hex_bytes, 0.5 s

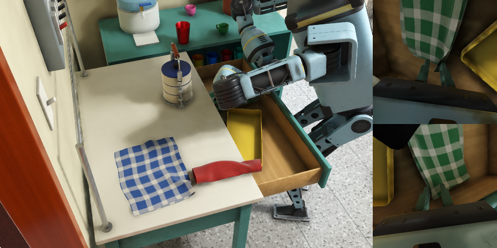R 277 1100 1339, -23 92 32, -21 -37 91, 26. L 109 1099 1292, -24 92 31, 22 37 -90, 26. Base. Camera 1145, -2 69 72, 100 3 0

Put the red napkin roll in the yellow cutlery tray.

7F5809618800800800C2F7FE802609800800800C37800800800
